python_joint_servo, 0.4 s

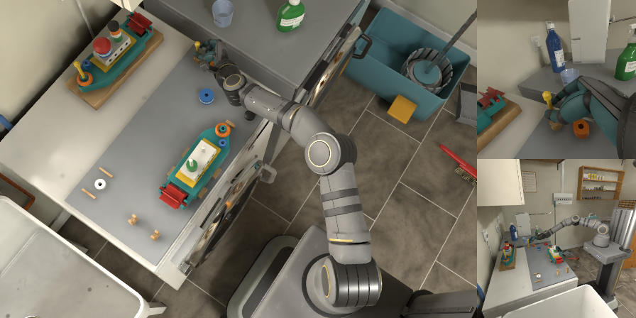R joints 52 74 44 62 40 -23 -10, 689 -333 70, 82 12 -56, 15 -99 0, 7, tips 13 25 104, 13 53 105, 5 37 63. Torso joints 577. Base. Camera 244 220 1264, 14 -28 -95, -82 -57 5
arm.servo_j([0.916, 1.294, 0.770, 1.090, 0.701, -0.405, -0.169])
arm.gripper.move(0.007)
arm.move_thumb(0.013, 0.025, 0.104)
arm.move_index(0.013, 0.053, 0.105)
arm.move_middle(0.005, 0.037, 0.063)
torso.move(0.577)
base.move(0.000, 0.000, 0.000)

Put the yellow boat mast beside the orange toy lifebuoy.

arm.servo_j([0.904, 1.311, 0.769, 1.069, 0.692, -0.406, -0.165])
arm.gripper.move(0.000)
arm.move_thumb(0.012, 0.031, 0.104)
arm.move_index(0.014, 0.045, 0.105)
